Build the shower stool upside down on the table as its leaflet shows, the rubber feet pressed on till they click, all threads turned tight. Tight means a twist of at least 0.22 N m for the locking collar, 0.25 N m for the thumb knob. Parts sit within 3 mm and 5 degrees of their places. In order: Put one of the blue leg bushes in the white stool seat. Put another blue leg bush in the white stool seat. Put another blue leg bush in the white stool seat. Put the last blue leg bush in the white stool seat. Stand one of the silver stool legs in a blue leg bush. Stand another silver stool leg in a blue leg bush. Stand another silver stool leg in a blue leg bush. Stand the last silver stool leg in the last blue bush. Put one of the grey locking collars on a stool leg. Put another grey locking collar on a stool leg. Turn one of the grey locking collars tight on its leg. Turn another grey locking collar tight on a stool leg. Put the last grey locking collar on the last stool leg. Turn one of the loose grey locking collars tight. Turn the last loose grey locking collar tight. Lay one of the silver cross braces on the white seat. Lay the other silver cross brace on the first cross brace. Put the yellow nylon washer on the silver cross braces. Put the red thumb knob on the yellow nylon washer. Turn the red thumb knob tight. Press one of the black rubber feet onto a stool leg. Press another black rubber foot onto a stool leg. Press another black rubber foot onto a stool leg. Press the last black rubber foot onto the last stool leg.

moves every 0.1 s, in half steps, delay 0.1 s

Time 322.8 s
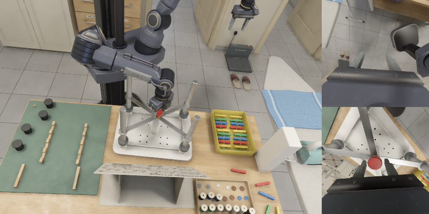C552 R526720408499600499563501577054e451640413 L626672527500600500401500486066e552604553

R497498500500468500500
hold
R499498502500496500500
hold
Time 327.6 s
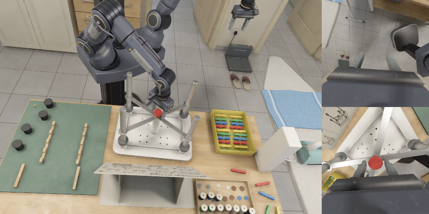C552 R526720408500600499418501557054e467618439 L626672527500600500401500486066e552604553

R497498500500384500500
R496498499500386500500e477518468
R496498499502382501500
R497500500502382501500
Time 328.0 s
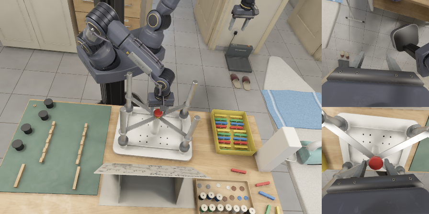C552 R526720408501600499403500476054e463621433 L626672527500600500401500486066e552604553

R497500500500382500500
R497500500500384500500
R497498500500382500500
R497498500500386500500
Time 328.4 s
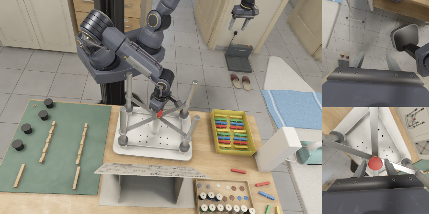C552 R525720408500600500456500410054e459624427 L626672527500600500401500486066e552605553

R497500500500386500500
R497500500500384500500e486526472
R497500500500382500500
R498498499500384500500
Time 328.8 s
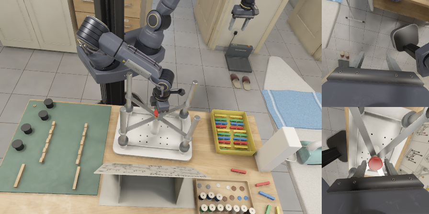C552 R525720408500600501537501407054e456629423 L626672527500600500401500486066e552605553

R499498502500384500500
R499498502500384500500
R497498500500382500500
R498500499500382500500e490528477
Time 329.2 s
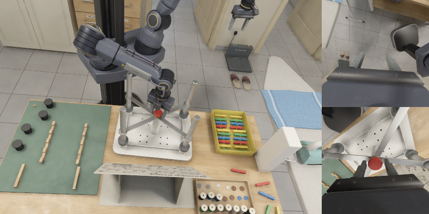C552 R525720408499600500594501466054e453633418 L626672527500600500401500486066e552605553

R499500502500386500500
R499500502500384500500
R499498502500388500500
R499498502500402500500
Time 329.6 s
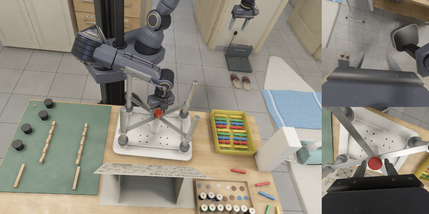C552 R526720408499600500587501549054e452638414 L626672527500600500401500486066e552604553

R497500500500424500485
R499500502501448498500e496518489
R499498502500468500500
R497498500500486500500
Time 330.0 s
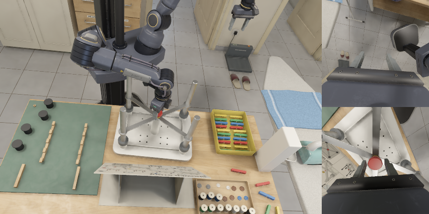C552 R526720408500600499546501589054e450641412 L626672527500600500401500486066e552604553

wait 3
R499498502500500500497
R499498502500500500497
R499498502500500500497
hold
R499498502500502500500
R499498502500510500500
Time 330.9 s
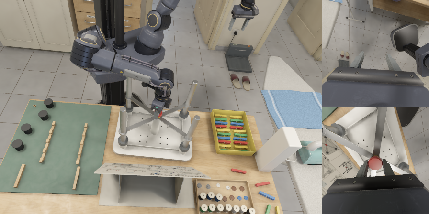C552 R526720408499600499540501592041e450642412 L626672527500600500401500486066e552604553

R499498502500524500500
R499498502500546500500
R499498502500568500500
R499498502500590500500
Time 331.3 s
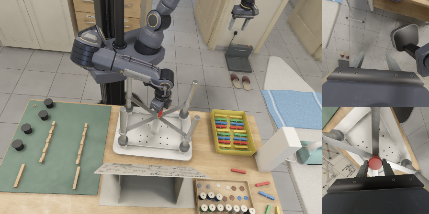C552 R526720408499600500556501583041e451641413 L625672527500600500401500486066e552604553

R499498502498606499500e506482512
R499498502498616499500
R499498502500616500500
R499498502500616500500
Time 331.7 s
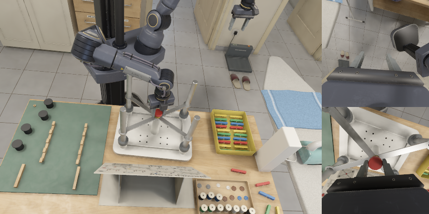C552 R525720408499600500597501524041e452637415 L626672527500600500401500486066e552604553

R499498502500618500500
R499498502500620500500
R499498502500616500500e510482517
R499498502500620500500
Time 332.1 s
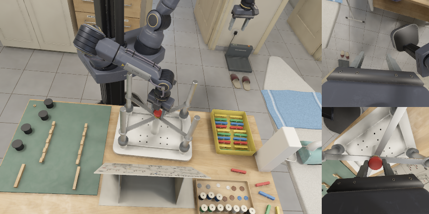C552 R525720408499600501583501444041e454632420 L625672527500600500401500486066e552604553

R499498502498618499500
R499498502498618499500
R500498503500616500500
R500498503500618500500e514484518
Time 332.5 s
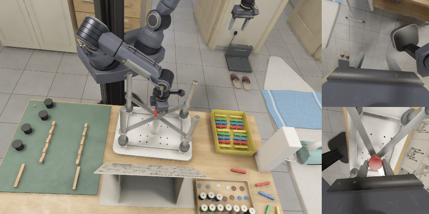C552 R525720408500600501512501401041e457627424 L626672527500600500401500486066e552604553

R500498503500618500500
R500498500498616499500
R500498500498616499500
R500498500498618499500
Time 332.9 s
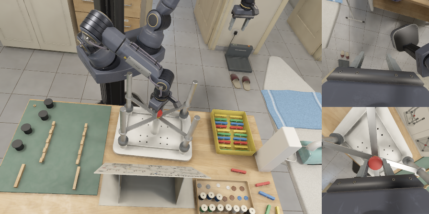C552 R525720408500600501434501425041e460623428 L626672527500600500401500486066e552604553

R500498500500616500500
R500498500500618500500
R500498500500620500500
R500498500500620500500e521492526
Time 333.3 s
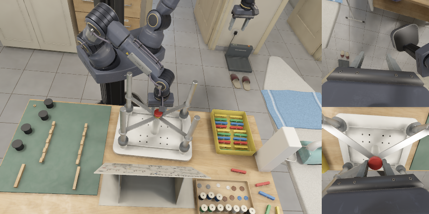C552 R525721408501600500400501500041e464620434 L626672527500600500401500486066e552604553

R500498500500618500500
R500498500499614502500
R498498499499612502500
R498498499500598500500
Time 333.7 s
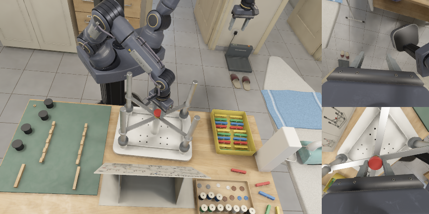C552 R526721408500600500435500576041e469618440 L626672527500600500401500486066e552605553

R498498499500580500513
R499498502500554500500
R499498502500530500500
R499498502500502500500
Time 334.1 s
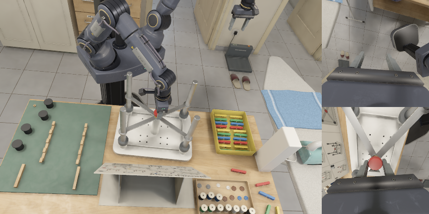C552 R526721408500600500488500599041e472617444 L626672527500600500401500486066e552605553

R499498502500480500500e493502490
R496500499500454500500
R496500499500434500500
R496500502500410500500
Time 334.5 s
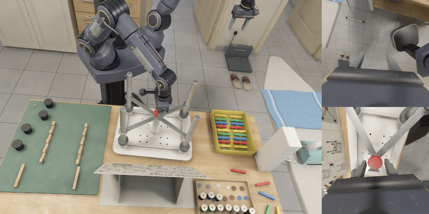C552 R526720408500600499476501597054e471617443 L626672527500600500401500486066e552604553

R496498502500394500500
R494498501500384500500
R496500502500382500500
R497500500500386500500
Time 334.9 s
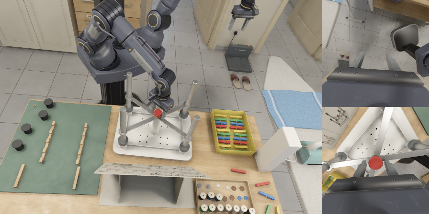C552 R526720408500600499417501556054e467618438 L626672527500600500401500486066e552604553

R497498500500384500500e476516465
R497498500500382500500
R497500500500382500500
R497500500500382500500
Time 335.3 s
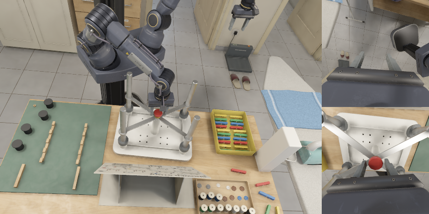C552 R526720408500600499403500475054e462621432 L626672527500600500401500486066e552604553

R497498500502386501500
R497498500502386501500
R497500500500386500500
R497500500500384500500
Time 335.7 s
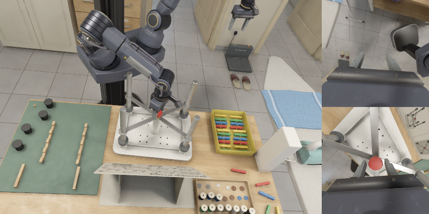C552 R526720408500600501455501411054e459625427 L626672527500600500401500486066e552604553

R497500500500384500500
R497498500500382500500e485526474
R497498500500382500500
R498498499500384500500
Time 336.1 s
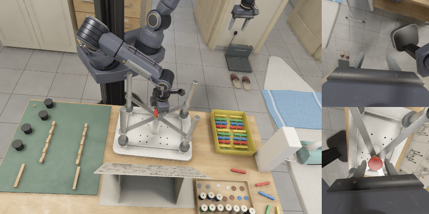C552 R525721408500600501537501407054e456629422 L626672527500600500401500486066e552604553

R500500500500384500500
R498500499500382500500
R497498500500384500500
R499498502500382500500e490528477
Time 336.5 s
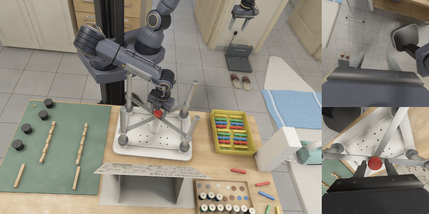C552 R526721408499600500594501466054e454633418 L626672527500600500401500486066e552604553

R499498502500384500500
R497500500500386500500
R499500502500388500500
R499500502500402500500
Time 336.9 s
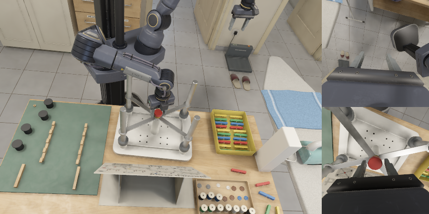C552 R526721408499600500587501548054e451638414 L626672527500600500401500486066e552604553

R499498502501420498485
R497498500501446498500
R497498500500468500500e498514493
hold
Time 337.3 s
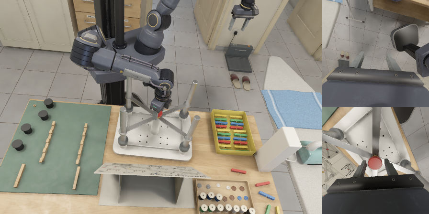C552 R526720408500600500546500589054e450641412 L626672527500600500401500486066e552604553

R499500502500496500500
R499500502500500500496
hold
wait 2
R499500502500510500500
